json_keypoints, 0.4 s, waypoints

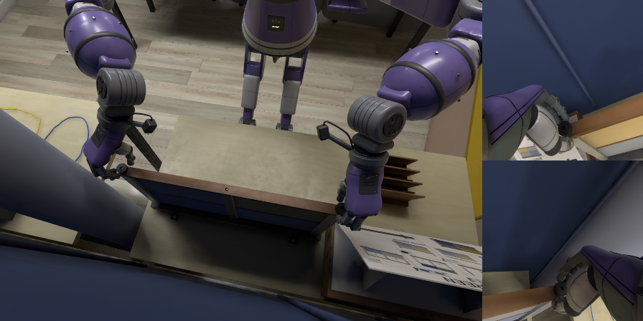R 607 -293 1068, 0 0 -100, 78 -63 0, 27, tips 15 26 124, 24 68 125, 7 69 125, -10 41 60. L 610 228 1067, -1 0 -100, -98 -22 1, 28, tips 15 -25 124, 24 -68 125, 6 -68 125, -10 -41 60. Base. Camera 799 63 1657, -40 -12 -91, -20 98 -4
{"right": {"points": [607.4, -292.5, 1188.4, 588.6, -278.2, 1068.4, 625.5, -307.8, 1068.5], "thumb": [15.1, 25.9, 124.0], "index": [23.7, 67.8, 125.0], "middle": [6.8, 68.6, 125.4], "ring": [-10.0, 40.6, 59.9]}, "left": {"points": [610.6, 228.5, 1186.8, 586.5, 222.9, 1066.9, 633.1, 233.2, 1066.6], "thumb": [14.6, -25.3, 124.4], "index": [24.2, -67.8, 125.4], "middle": [6.1, -68.3, 125.5], "ring": [-9.9, -41.1, 59.6]}, "base": [0.0, 0.0, 0.000]}

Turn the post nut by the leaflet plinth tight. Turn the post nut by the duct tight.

{"right": {"points": [607.2, -294.8, 1188.7, 583.1, -295.8, 1068.7, 631.1, -293.0, 1068.7], "thumb": [15.3, 26.2, 124.0], "index": [23.7, 68.3, 125.0], "ring": [-10.0, 40.1, 65.3]}, "left": {"points": [610.6, 227.7, 1186.9, 597.8, 206.8, 1067.0, 623.6, 247.4, 1066.8], "thumb": [14.8, -25.8, 124.4], "middle": [6.1, -67.9, 125.4], "ring": [-9.9, -40.1, 65.5]}, "base": [0.0, -0.1, 0.000]}
